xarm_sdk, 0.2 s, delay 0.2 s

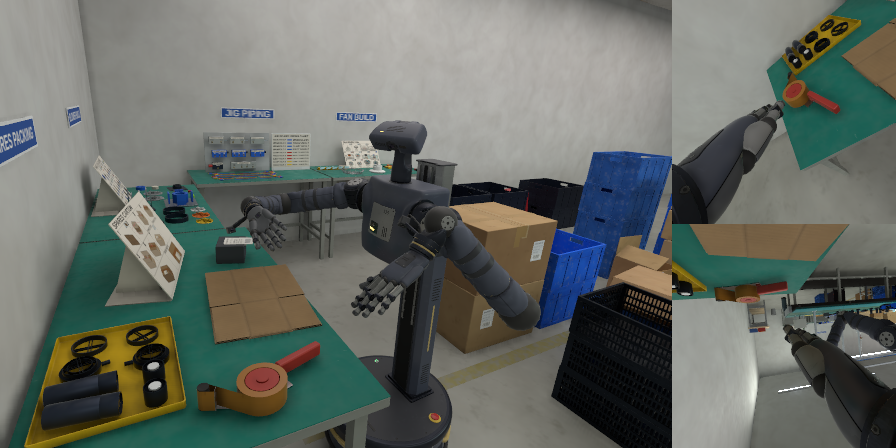R 580 -17 291, 54 72 45, -43 69 -58, 30, tips 56 104 74, 26 144 97, 5 153 102, -17 145 97, -40 123 85. L 391 409 189, 0 0 -100, -100 0 0, 30, tips 56 -104 74, 26 -144 97, 5 -153 102, -18 -145 97, -40 -123 85. Base. Camera 909 998 625, -49 -81 -30, -86 51 5
right.set_servo_cartesian([580.1, -16.8, 291.2, -52.4, 42.8, -9.2])
right.set_gripper_position(264)
right.move_thumb(55.5, 103.8, 74.2)
right.move_index(26.4, 143.7, 97.0)
right.move_middle(4.5, 153.4, 101.6)
right.move_ring(-17.4, 145.2, 97.1)
right.move_little(-39.9, 122.6, 84.8)
left.set_servo_cartesian([390.6, 408.9, 189.2, 180.0, -0.1, -90.0])
left.set_gripper_position(264)
left.move_thumb(55.7, -103.7, 74.2)
left.move_index(26.4, -143.7, 97.0)
left.move_middle(4.7, -153.2, 102.3)
left.move_ring(-17.6, -144.7, 97.1)
left.move_little(-39.9, -122.7, 84.7)
base.move(0.0, 0.0, 0.0)

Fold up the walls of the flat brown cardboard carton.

right.set_servo_cartesian([626.9, -115.9, 286.9, 72.8, 73.1, 96.1])
right.move_index(26.3, 144.0, 97.2)
right.move_middle(4.8, 152.9, 102.4)
right.move_ring(-17.4, 144.7, 97.9)
left.set_servo_cartesian([390.6, 409.0, 189.1, 180.0, 0.0, -90.0])
left.move_thumb(55.8, -103.6, 74.2)
left.move_index(26.3, -144.0, 97.2)
left.move_middle(4.3, -153.0, 102.4)
left.move_ring(-17.5, -144.1, 97.8)
left.move_little(-40.0, -122.7, 84.7)
